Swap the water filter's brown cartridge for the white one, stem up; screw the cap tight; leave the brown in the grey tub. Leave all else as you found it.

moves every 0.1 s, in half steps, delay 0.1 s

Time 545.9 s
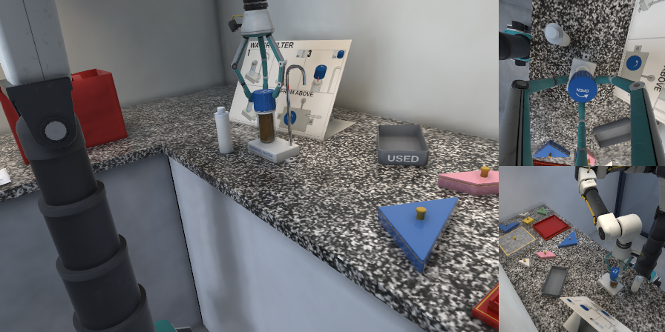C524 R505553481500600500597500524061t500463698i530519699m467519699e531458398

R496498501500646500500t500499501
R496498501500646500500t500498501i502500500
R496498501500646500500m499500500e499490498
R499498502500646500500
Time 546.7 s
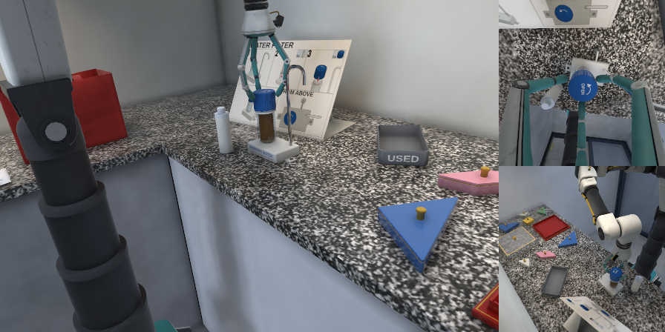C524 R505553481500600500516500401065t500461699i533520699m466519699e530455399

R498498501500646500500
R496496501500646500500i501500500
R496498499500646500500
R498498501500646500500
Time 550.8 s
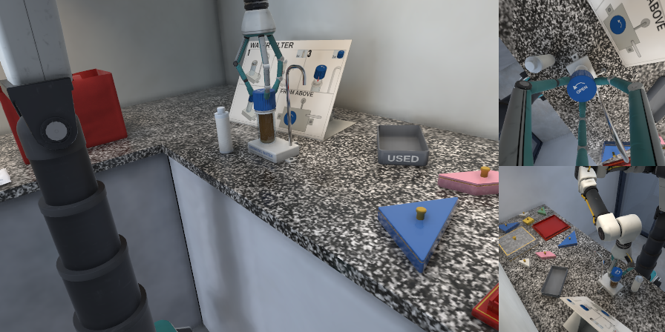C524 R506553481500600500596500472051t500468698i526518699m473517699e530457399

R494496500501362502500e503508495
R494496500501362502500
R493496498500362500500
R493496498500366500500
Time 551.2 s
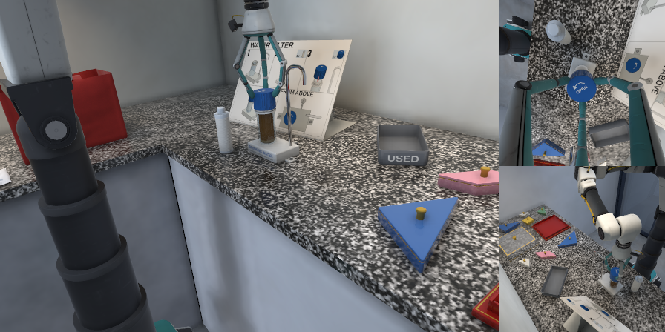C524 R506553481500600500588500548051t500468698i526518699m473517699e531458398

R493496498498382501500
R496496499498406501500
R496496499498440501500
hold
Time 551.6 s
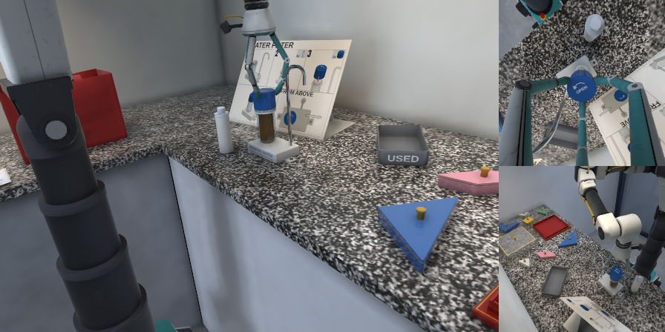C524 R506553481500600500542500591051t500468698i526518699m473517699e531459398

R495496497500488500500
hold
hold
hold
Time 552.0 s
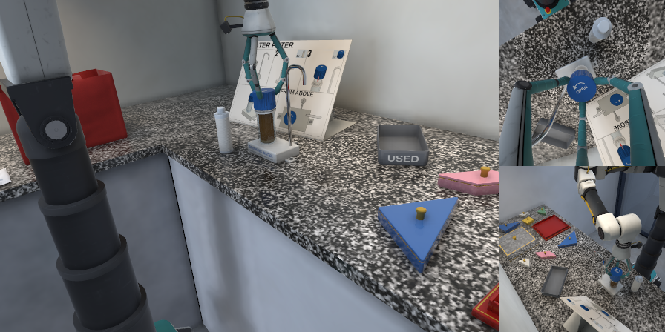C524 R506553481500600500534500594051t500468698i526518699m473517699e531459398

R494496500498502501500t500515497i481486494m520488494
R494496500498504501500t500499500i500500501m500500501
R496496499498506501500i501500500m499500500
R495496497500510500500t500499500i501501500m499500500
R496498499500530500500t500499499i501501499m499500499
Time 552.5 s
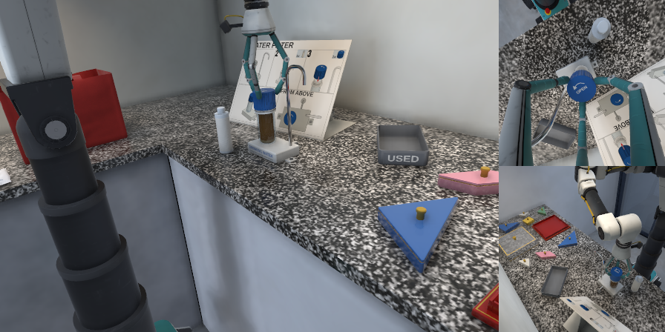C524 R506552481500600500535500593056t500466698i528519699m470519700e531459398

R496498499500554500500t500497500i502501500
R498498499500586500500t500496500i503501500m498500500e499492502
R496498499500612500500t500498500m498500500
R496498501500630500500
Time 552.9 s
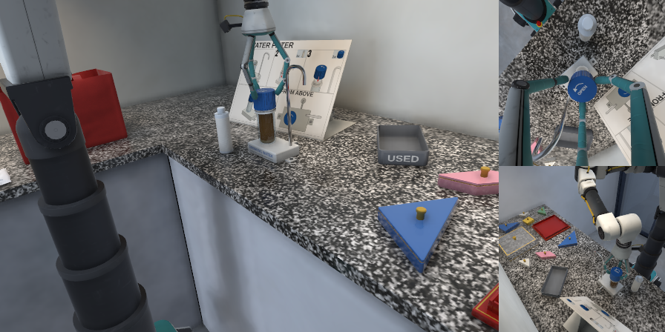C524 R505552480500600500564500577061t500463698i530520699m469519699e531459398

R496498501500636500500i502501500m498501500
R498498501500640500500t500499501i502500500
R498498501500640500500t500498501i503500500m499500500e497492505
R498498501500642500500
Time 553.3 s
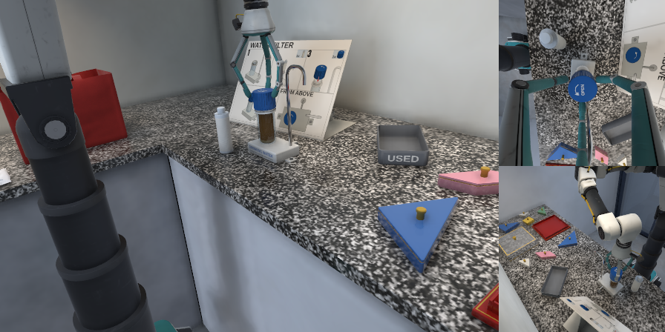C524 R505552480500600500599500510064t500462699i532520699m467520699e531458398

R496498501500642500500
R496498501500642500500
R496498501500640500500
R498498501500640500500e497488505
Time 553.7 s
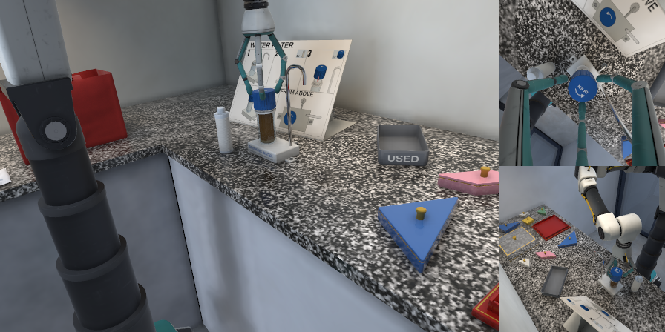C524 R505552481500600500576500435065t500461699i534520699m467520699e531456399

R498498501500642500500
R498498501500642500500
R498498501500642500500
R498498501500640500500
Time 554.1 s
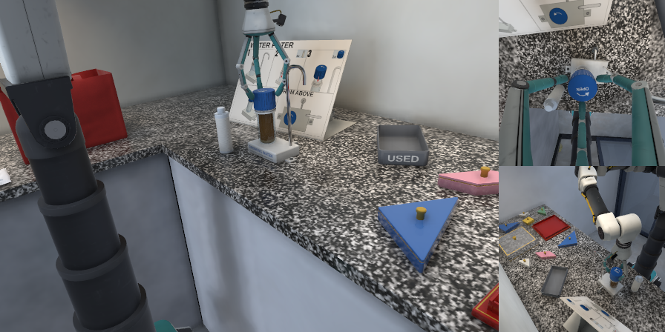C524 R505552481500600500507500400065t500461699i534520699m467520699e530454399

R498498501500640500500
R496498501500640500500e497486503
R496498501500642500500
R498496499498642501500
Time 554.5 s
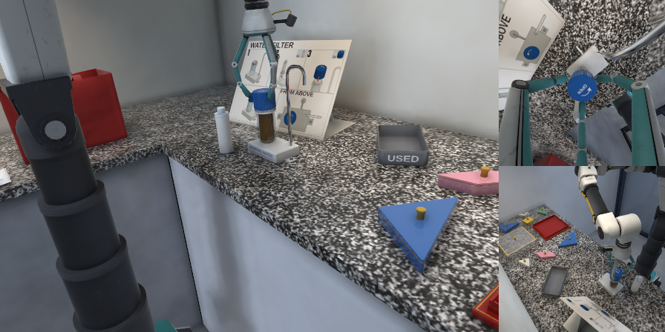C524 R506552481500600500441500419065t500461699i534520699m467520699e530453399

R498498499498642501500
R498498499500642500500
R498498501500638500500e497486503
R498498501500620500500
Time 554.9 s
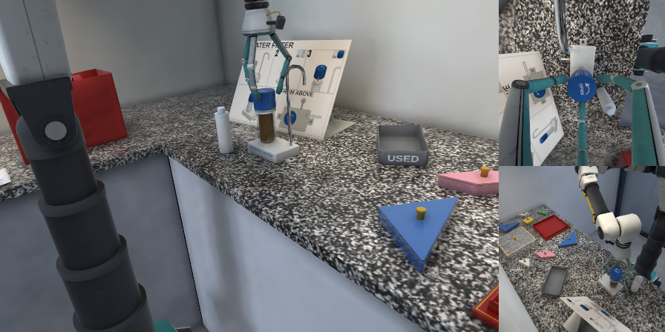C524 R506552481500600500400500497065t500461699i534520699m467520699e529450400

R498498501500596500500
R498498499500560500500
hold
hold
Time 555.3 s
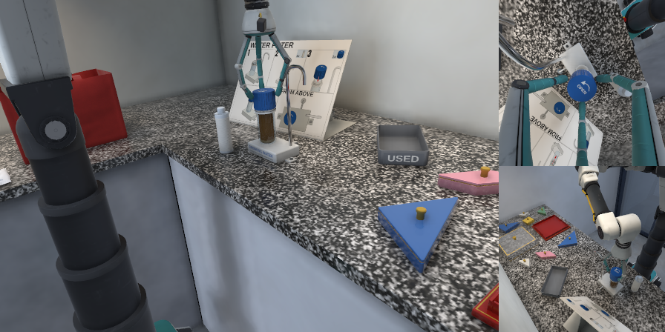C524 R506552481500600500411500546065t500461699i534520699m467520699e529448400

hold
R496498501
hold
Rt500504500i496497500m504497500
R496498501500498500500
R496498501500496500500t500504500m504497500
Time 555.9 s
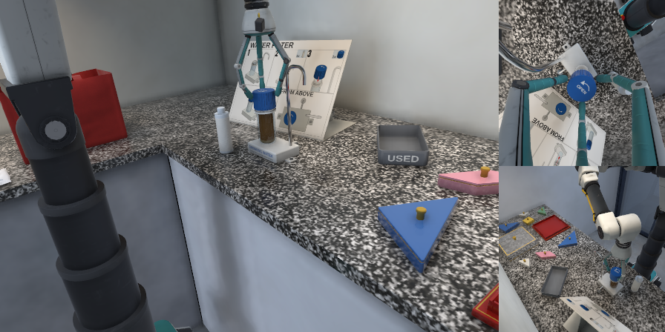C524 R506552481500600500412500548064t500462699i533520699m467519699e529448400

R498498499500494500500t500504500i496498500m504498500
R498498499499490498500i496498500m504498500
R498498501499486498500t500499500i500499500m501500500
R496498501500470500500t500510498i486491497m516491496
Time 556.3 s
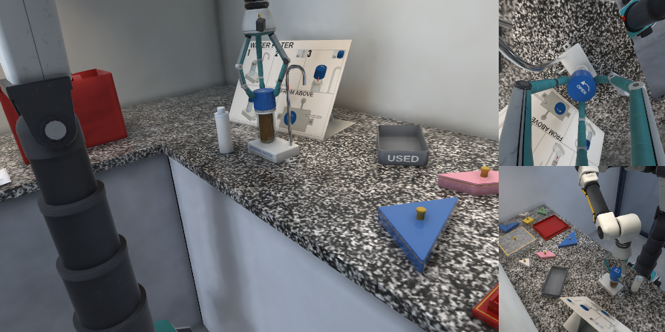C524 R506552480500600500411500545056t500466699i529518699m470517700e529448400

R496498501500448500500t500523494i472482491m531483490
R498498501500420500500t500533490i461476484m541477483
R498496501500394500500m540478484
R496496501500378500500t500530491e503512497
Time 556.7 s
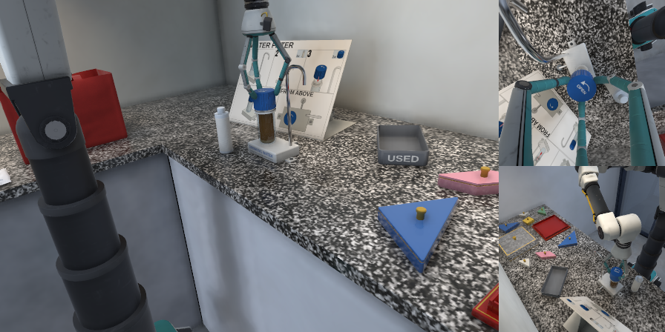C524 R506552480500600500402500521052t500467698i528516699m472516699e529449400

R496496501499368498500i461477484m539477484
R496496501499364498500
R494496502499362498500
R494496502500360500500
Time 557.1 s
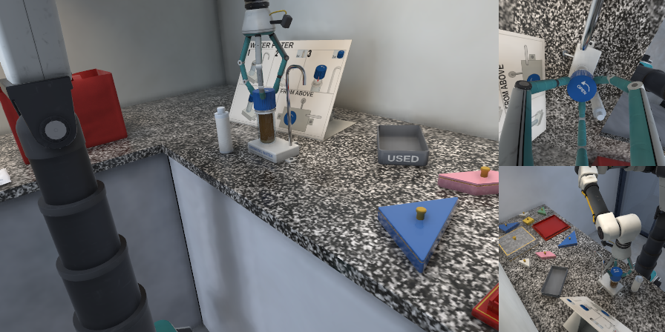C524 R506552480500600500412500452051t500468698i528516699m472516699e530451400

R494496502500360500500
R494496502500360500500e503508495
R494496502500362500500
R494496502502362499500
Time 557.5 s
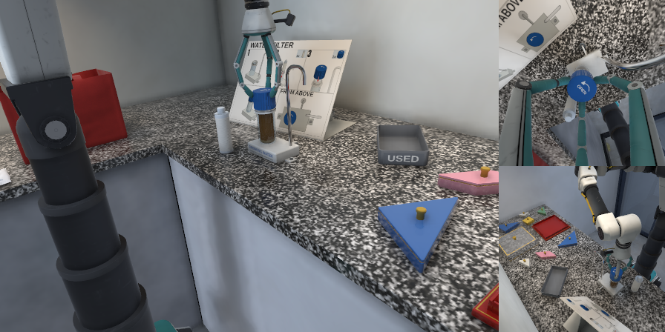C524 R506552481500600499473499404051t500468698i528516699m472516699e530454400

R494496502500362500500
R494496500500360500500
R494496500500360500500
R494496500500362500500
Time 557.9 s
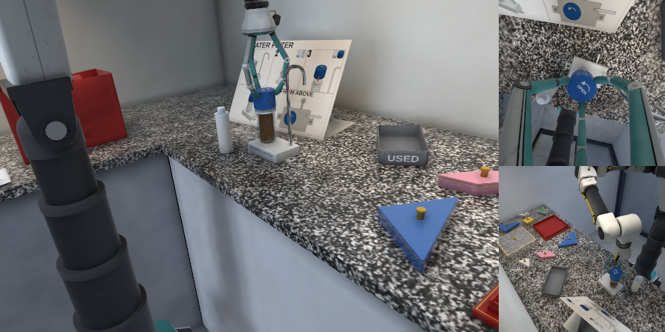C524 R506552481500600499549499413051t500468698i528517699m472516699e530455399

R494496500500362500500e503508495
R494496500500362500500
R494496500501360502500
R496496499501360502500
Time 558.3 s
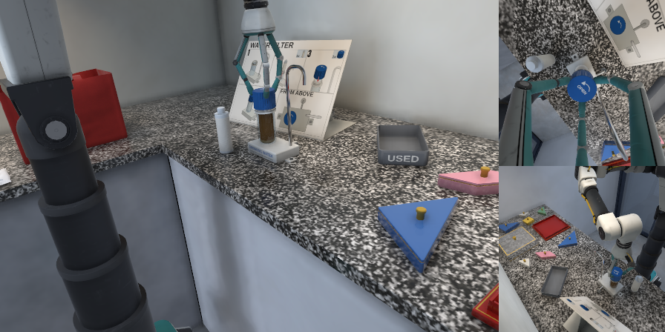C524 R506552481501600499596499473051t500469698i528517699m472517699e530457399

R496496499501362502500
R496496499500362500500e503506491
R496496499500362500500
R496496499500372500500
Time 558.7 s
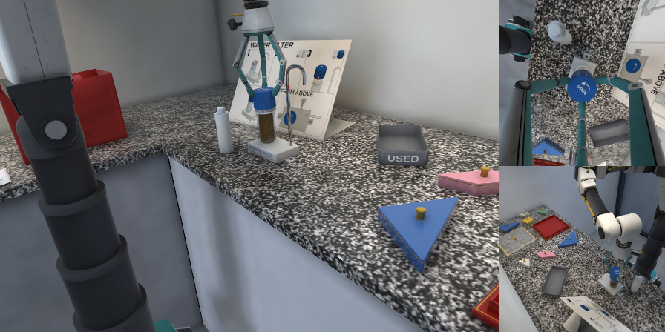C524 R506552481500600500587500549051t500469698i527517699m472516699e531458398

R496496499498392501500
R496496499498422501500
hold
R496496499500480500500
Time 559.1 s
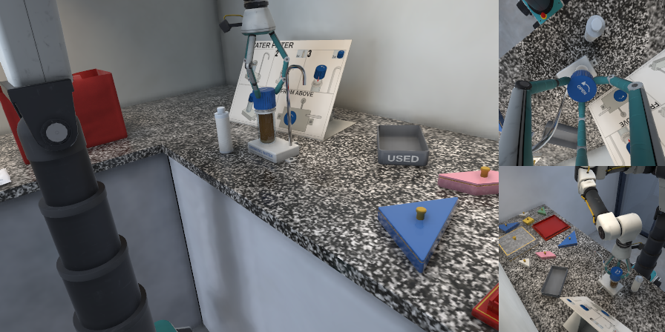C524 R506552480500600500541500591051t500468698i527517699m472516699e531459398

hold
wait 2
Rt500522494i471482489m531483489
R496496499498502501500t500507499i490494498m511494498
R496496499498506501500t500499500i501500500m499500500
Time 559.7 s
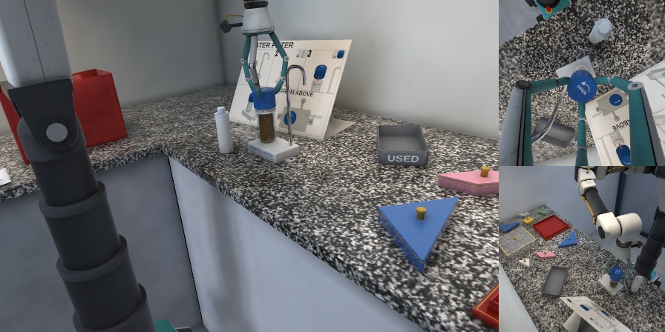C524 R506552480500600500532500595051t500468698i527517699m472516699e531459398

R496496499500512500500t500499500i501500500m499500500
R496498499500530500500t500498500i501501500m499500500
R498498501500552500500t500498500i502501500m499500500e500496500
R498498501500584500500t500496500i503502500m498500500
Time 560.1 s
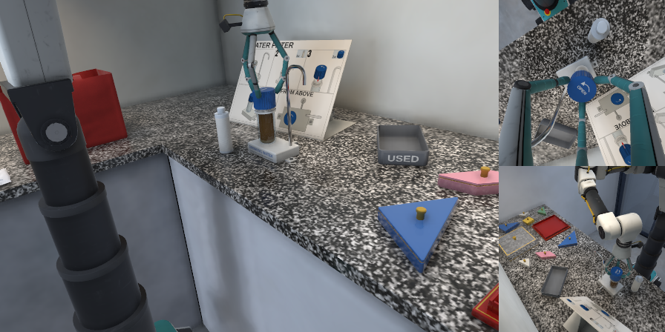C524 R505552480500600500539500592057t500466698i529518699m469519700e531459398

R496498501500612500500t500498500m498500500
R496498501500630500500t500499500i502501500m497501500
R496498501500638500500t500499501i502500500m498501500e499492502
R498498501500642500500t500498501
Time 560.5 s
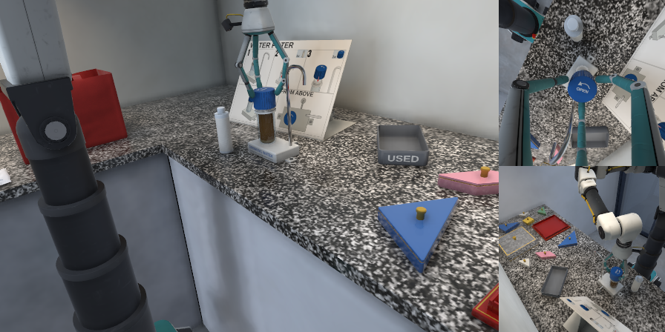C524 R505552480500600500582500558062t500463698i532520699m467519700e531458398

R496498501500642500500t500498501
R496498501500642500500
R498498501499642498500
R498498501499642498500e499488498
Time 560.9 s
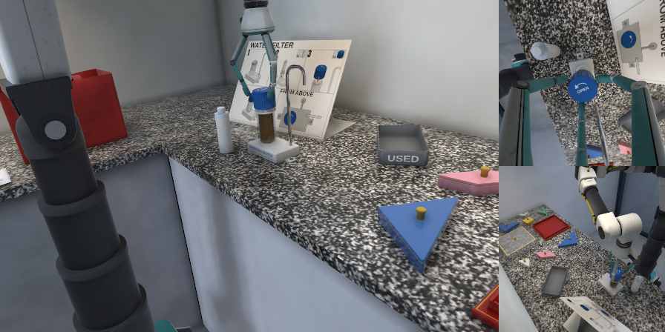C524 R505552481499600500598500481065t500461699i533519699m466519700e531457399

R498498501499642498500
R496498501500642500500
R496498501502642499500i501500500
R498498501502642499500
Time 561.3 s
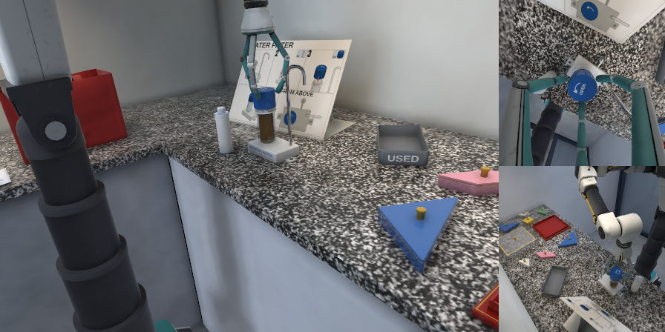C524 R505552481500600499554500416065t500461699i533519699m466519700e530455399

R498498501500642500500e498484501
R498498501500642500500
R498498501500642500500
R496498501500642500500
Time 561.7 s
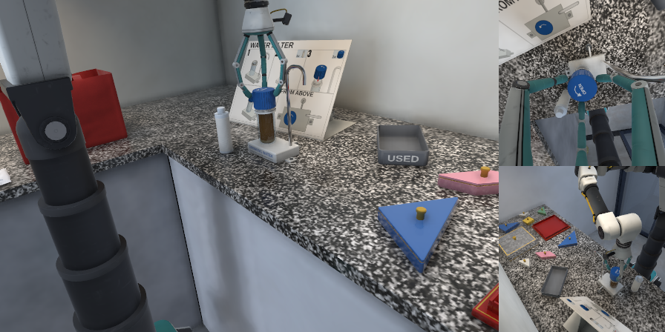C524 R506552481500600500477500403065t500461699i534519699m466519700e530453399

R498498499500642500500
R498498499500642500500
R498496501500642500500
R498496499500642500500e497486503
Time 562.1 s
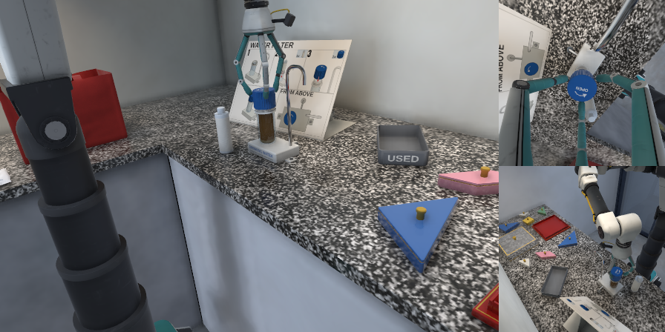C524 R506552481500600500414500449065t500461699i534519699m466519700e530451400

R498498499500638500500
R496498499500620500500
R496498499500596500500
R498498501500560500500
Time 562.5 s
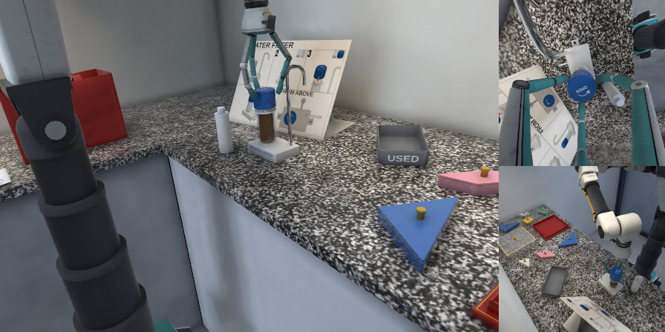C524 R506552480500600500403500524065t500461699i534519699m466519700e529449400

hold
hold
hold
hold
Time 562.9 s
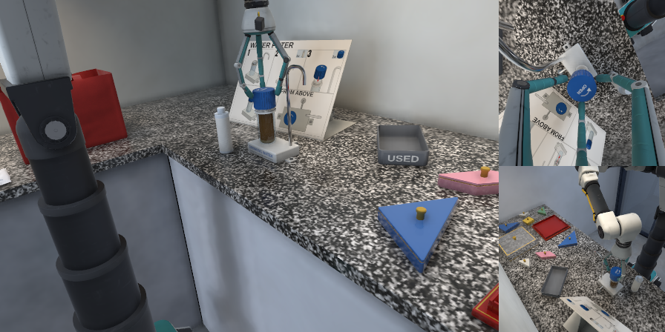C524 R506552481500600500412500548065t500461699i534519699m466519700e529448400

hold
Rt500505500i496498500m505498500
R496498499500498500500
R496498499500496500500t500505500i496498500m505498500
R496498501500492500500t500505500i496498500m505497500
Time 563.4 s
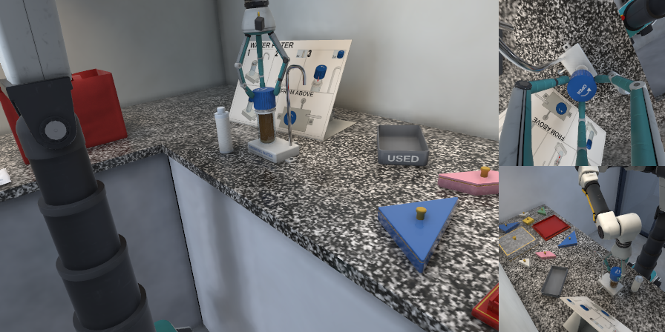C524 R506552480500600500412500548057t500465699i531518699m470518700e529448400

R496498501500488500500t500499500i496498500
R496498501500480500500t500499500i500500501m500500499
R496498501500458500500t500512497i486492497m515492496
R498498501500436500500t500526493i472483491m530485490
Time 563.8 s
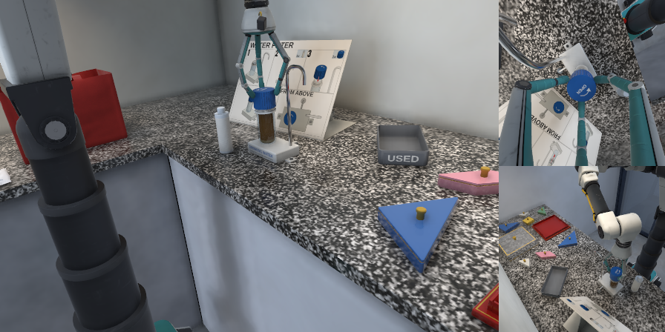C524 R506552481500600500409500540056t500464700i529517700m470516700e529448400

R498498501500406500500t500535489i461476484m541478484e502510499
R496496499499384498500
R494496500499370498500t500532490i461475483
R494496500499364498500t500531491
